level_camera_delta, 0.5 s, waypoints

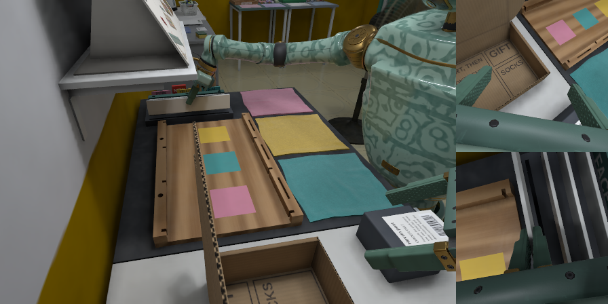R -144 430 956, -49 87 -9, -17 0 98, 5. L 200 279 242, -58 71 41, 57 -1 82, 110. Base. Camera 522, -1 57 82, 100 1 0

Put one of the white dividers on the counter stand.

R553490311500500500495 L500500500
